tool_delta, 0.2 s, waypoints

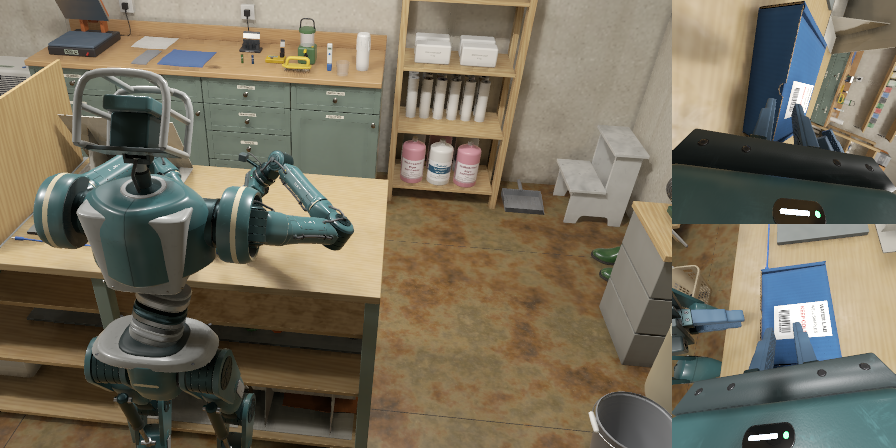R -292 989 1590, -72 69 0, -5 -5 100, 25. L -351 1041 1497, -19 56 81, 3 -82 58, 24. Base. Camera 1156, 2 56 83, 100 -3 0

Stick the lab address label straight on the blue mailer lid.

R480509408500500500544 L512552450500500500547 B500500500
